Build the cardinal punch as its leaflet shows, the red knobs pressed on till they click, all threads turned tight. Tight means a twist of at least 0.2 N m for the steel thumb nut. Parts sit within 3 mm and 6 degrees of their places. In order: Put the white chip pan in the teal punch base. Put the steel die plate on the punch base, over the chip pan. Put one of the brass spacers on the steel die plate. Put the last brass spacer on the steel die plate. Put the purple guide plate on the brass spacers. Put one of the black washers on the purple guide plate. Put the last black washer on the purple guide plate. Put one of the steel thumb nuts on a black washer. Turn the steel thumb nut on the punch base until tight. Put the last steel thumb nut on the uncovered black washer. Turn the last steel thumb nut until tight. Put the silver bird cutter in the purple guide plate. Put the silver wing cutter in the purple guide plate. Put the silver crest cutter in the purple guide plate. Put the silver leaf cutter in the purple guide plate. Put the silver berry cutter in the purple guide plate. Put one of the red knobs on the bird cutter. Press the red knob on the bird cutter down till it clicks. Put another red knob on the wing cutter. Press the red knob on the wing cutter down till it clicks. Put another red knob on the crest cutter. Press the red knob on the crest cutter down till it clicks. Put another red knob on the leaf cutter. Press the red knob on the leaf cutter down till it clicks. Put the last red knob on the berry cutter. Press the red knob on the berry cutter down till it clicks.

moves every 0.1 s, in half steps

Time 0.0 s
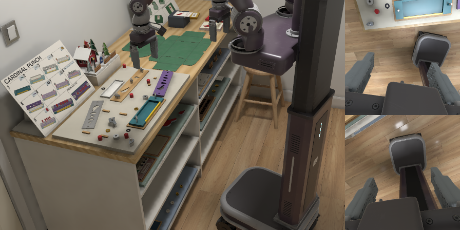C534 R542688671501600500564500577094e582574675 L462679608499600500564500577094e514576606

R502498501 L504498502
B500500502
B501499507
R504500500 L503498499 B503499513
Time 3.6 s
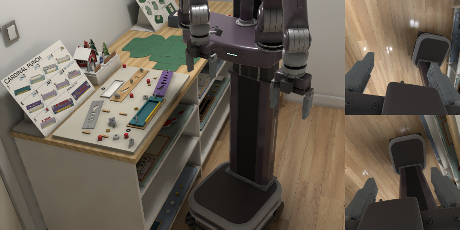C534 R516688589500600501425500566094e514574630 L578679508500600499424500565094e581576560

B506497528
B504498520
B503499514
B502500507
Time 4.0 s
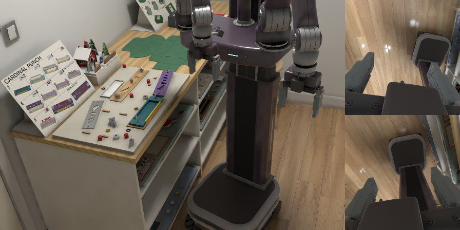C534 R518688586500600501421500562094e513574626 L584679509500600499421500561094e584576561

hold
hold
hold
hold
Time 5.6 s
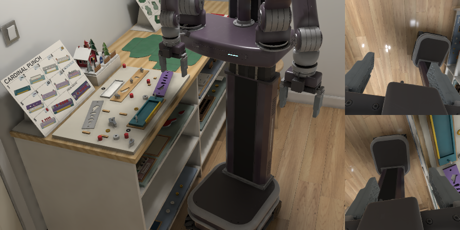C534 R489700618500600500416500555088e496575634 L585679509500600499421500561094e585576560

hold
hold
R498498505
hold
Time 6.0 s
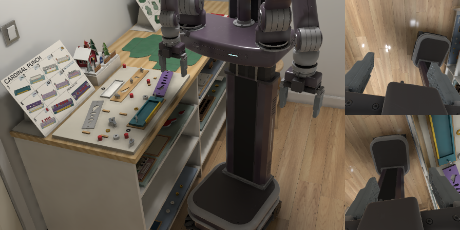C534 R489700618500600500417500555088e496575634 L584679509500600499421500561094e585576560

hold
hold
R499500502500500500484
hold
hold
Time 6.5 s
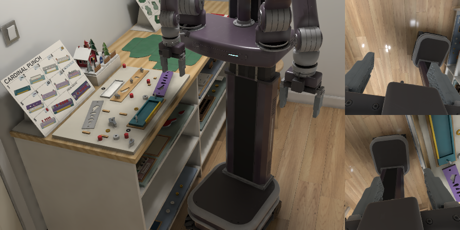C534 R489700618500600500417500555072e496575634 L584679509500600499421500561094e585576560

R500498504
hold
hold
hold
hold
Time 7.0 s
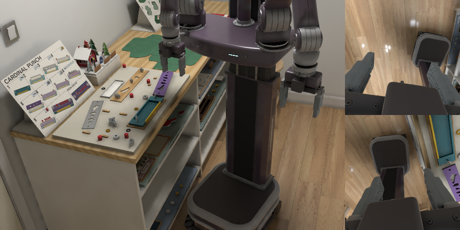C534 R489700618500600500417500555072e496575635 L584679509500600499421500561094e585576560

R477508507500498500500
R450516515500496500500
R421526526500494500500
R400532538500494500500
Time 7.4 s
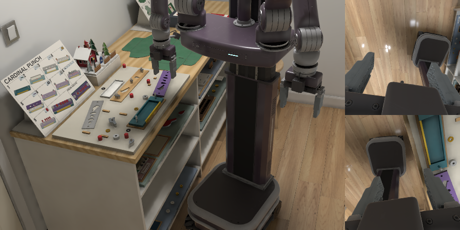C534 R477704621501600501415500552072e488577633 L585679508500600499421500561094e585576560

R391536552500492500500
R393536562500492500500e416536537 Le498500499
R398536575499492502500
R407534585501494503500
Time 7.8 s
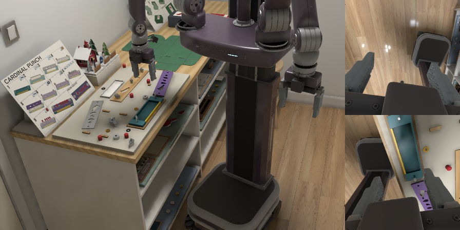C534 R456712634502600500412502547072e470585640 L584679509500600499421500561094e585576560

R414532593501494503500
R420532600501494503500
R428530606501494503500
R435528611501494503500
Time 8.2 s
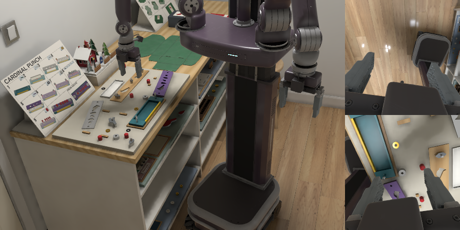C534 R439719655502600499410502543072e456593655 L584679509500600499421500561094e585576560

R438528613502494501500
R438528613504494502500
R439526611504494502500
R439526611
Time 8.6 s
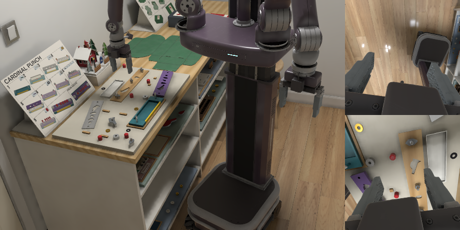C534 R426725678502600499408502539072e449600672 L584679509500600499421500561094e585576560

R437526610501496503500
R441528607501494503500
R448538597504494502500
R457548581504496502500
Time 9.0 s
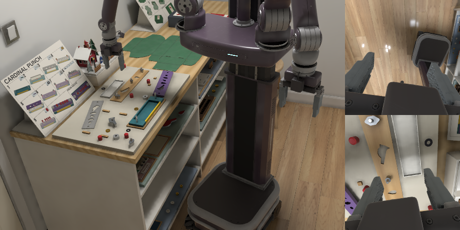C534 R414733698501600499406502535072e445612686 L584679509500600499421500561094e585576560

R473550551
R488544521
R499526506
R502508501
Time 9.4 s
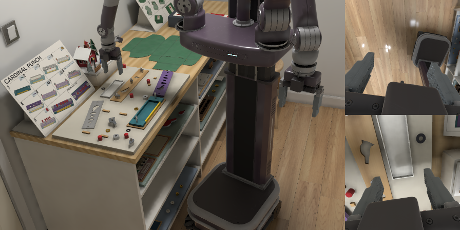C534 R411741703501600500406501535072e442621691 L584679509500600499421500561094e585576560

hold
hold
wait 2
R503496499
hold
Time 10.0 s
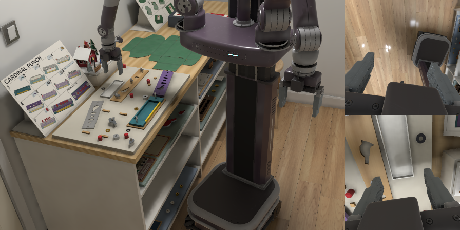C534 R412741703501600500406501535072e442621691 L584679509500600499421500561094e585576560

hold
R503498499
hold
hold
R504520502500500500497
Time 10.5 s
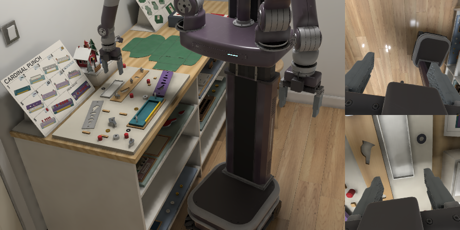C534 R412741703501600500406500535072e442621690 L584679509500600499421500561094e585576560

R505542502500500500495
R507556503500502500497
R507558503
R505552502500502500500
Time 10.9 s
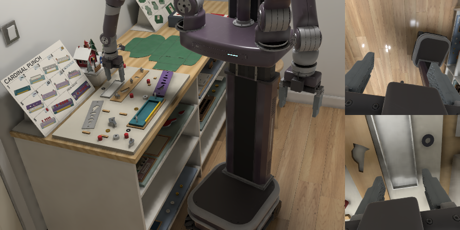C534 R413753703501600500407501536066e441631692 L584679509500600499421500561094e585576560

R504538500
R503518499
hold
R502498501
R502498501499500502495
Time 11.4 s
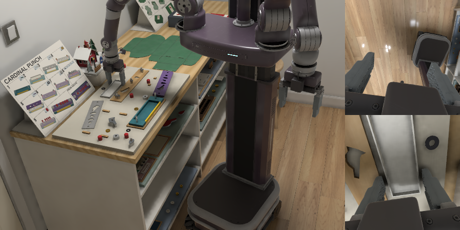C534 R413757703501600500407501537066e440636692 L584679509500600499421500561094e585576560

hold
R502498501500500500495
hold
R503498499500500500495
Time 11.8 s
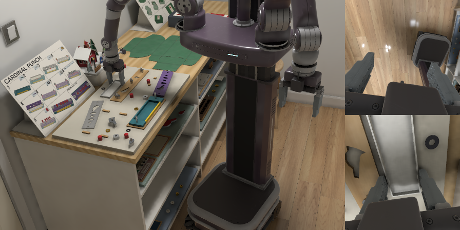C534 R413757703501600500407501537057e440636692 L584679509500600499421500561094e585576560

hold
R502498501500500500495
hold
hold
hold
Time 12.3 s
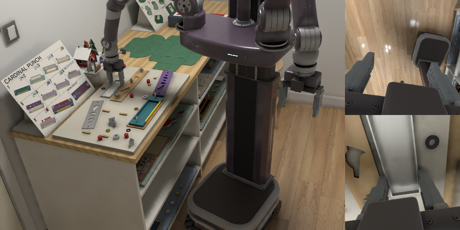C534 R413757703501600500407501537053e440636692 L584679509500600499421500561094e585576560

R502474501
R503450497
R514428484
R529420465
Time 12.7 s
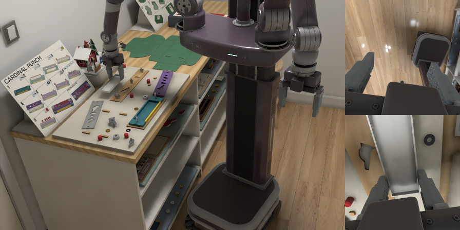C534 R415746701500600500407500537053e441627691 L584679509500600499421500561094e585576560

R549438441500502500500
R565468419
R574488408
R576496405
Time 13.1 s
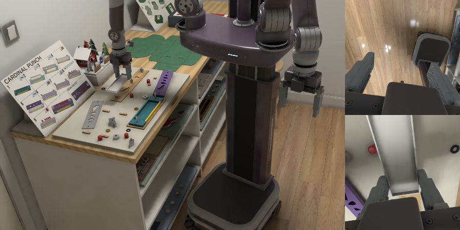C534 R428739684500600501407500537053e444614682 L584679509500600499421500561094e585576560

R577500405
R577500407498502499500
R577500405
R577500405e499498414 Le500500500
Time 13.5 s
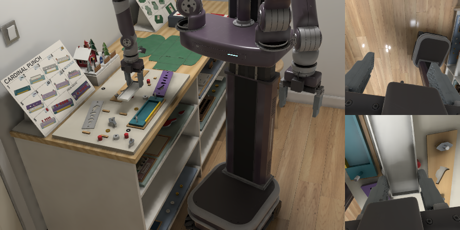C534 R443739664500600501408500538053e446612667 L584679509500600499421500561094e585576560

R577500407
R573508410
R562530425496502498500
R547552444
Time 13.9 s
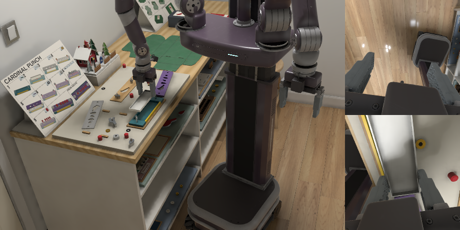C534 R457743647501600501408500539053e448615646 L584679508500600499421500561094e585576560

R524554471
R510544492
R502524501
hold
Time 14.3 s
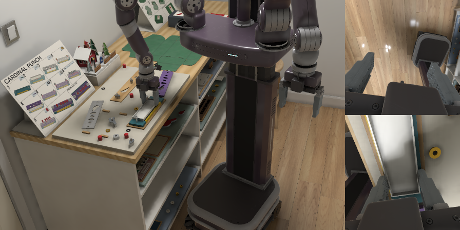C534 R459751645501600500408501539053e447625641 L584679509500600499421500561094e585576560

hold
hold
R504502506500498500500
R506508511
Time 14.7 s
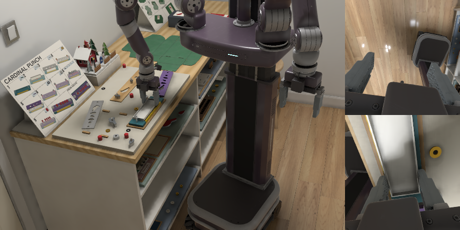C534 R460752645501600500408501538053e447625641 L584679509500600499421500561094e585576560

R506512511
R502514505
R501510503
hold
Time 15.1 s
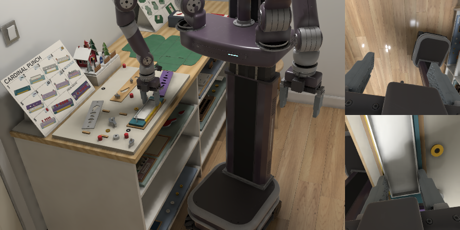C534 R460753646502600500408502539053e446627643 L585679509500600499421500561094e585576560

R501508503501498503500
hold
hold
R501502503
R501498503
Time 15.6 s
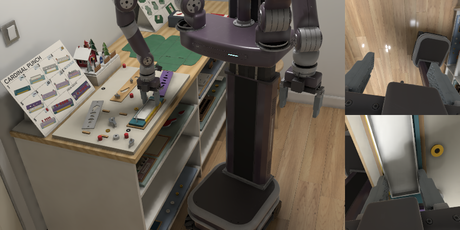C534 R460753646501600500408501538053e446627643 L584679509500600499421500561094e585576560

R499496502
R497498503
hold
R499502502
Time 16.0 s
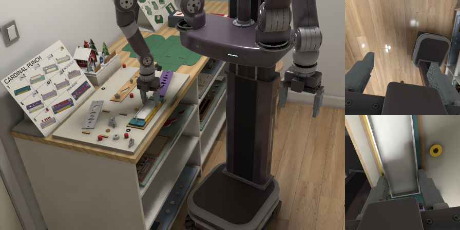C534 R460753646501600500407501538053e446627643 L584679509500600499421500561094e585576560

R500504500
R500506500
hold
R501500503
hold
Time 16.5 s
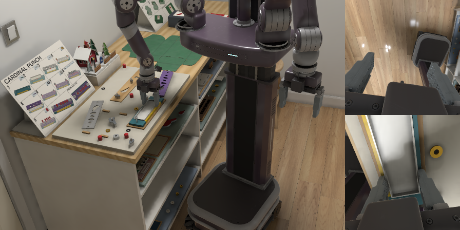C534 R459754646501600500407501538053e446628642 L584679509500600499421500561094e585576560

hold
R501500503500500500510
hold
hold
hold
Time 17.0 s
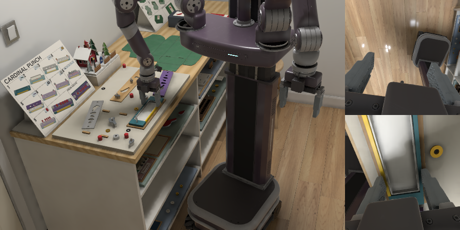C534 R459754646500600500407500538063e446628642 L584679509500600499421500561094e585576560

R501486503
R501460503
R485446500500518500500
R456446496500554500500
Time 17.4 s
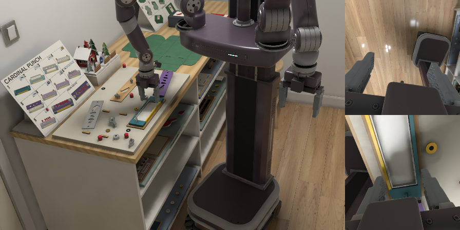C534 R458747646500600500409500542063e447621643 L584679509500600499421500561094e585576560

R432462491500586500503
R415482488500602500500
R408496490501610498505
R406500491500614500500
